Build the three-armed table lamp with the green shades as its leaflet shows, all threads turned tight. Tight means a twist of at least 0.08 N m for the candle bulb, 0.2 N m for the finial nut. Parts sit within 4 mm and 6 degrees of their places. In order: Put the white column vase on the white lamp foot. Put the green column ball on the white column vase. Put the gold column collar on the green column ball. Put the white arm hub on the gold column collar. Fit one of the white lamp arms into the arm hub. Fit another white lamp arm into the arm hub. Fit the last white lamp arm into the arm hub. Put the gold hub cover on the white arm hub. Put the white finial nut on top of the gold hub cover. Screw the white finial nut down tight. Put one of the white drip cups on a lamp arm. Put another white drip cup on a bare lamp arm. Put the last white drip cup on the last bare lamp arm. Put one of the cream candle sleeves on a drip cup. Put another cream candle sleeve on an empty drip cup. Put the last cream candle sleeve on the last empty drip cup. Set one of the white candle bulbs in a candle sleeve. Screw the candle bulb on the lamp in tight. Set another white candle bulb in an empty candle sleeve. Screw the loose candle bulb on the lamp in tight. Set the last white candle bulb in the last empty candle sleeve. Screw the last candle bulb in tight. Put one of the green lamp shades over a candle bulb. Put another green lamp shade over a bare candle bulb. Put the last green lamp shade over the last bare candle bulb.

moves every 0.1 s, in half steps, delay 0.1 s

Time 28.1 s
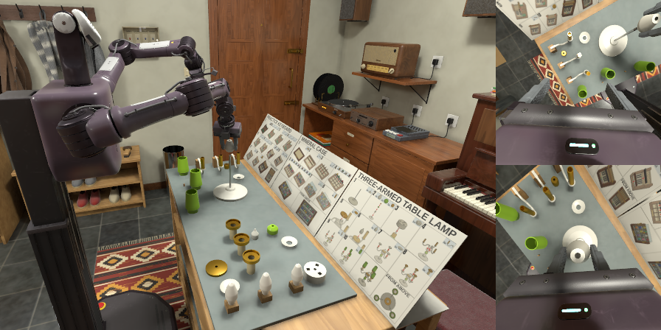C524 R477617558506594534598500482045e457542461 L445586610520598496481500402110e356523602

R498514496
hold
hold
hold
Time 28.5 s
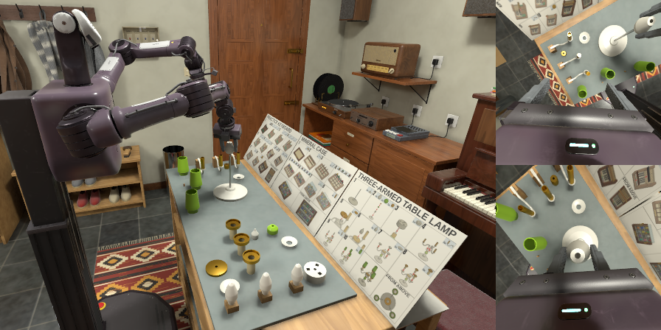C524 R477619558506594534598500482045e457543461 L445586610520598496481500402110e356523602

hold
hold
R499502494
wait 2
R498500496
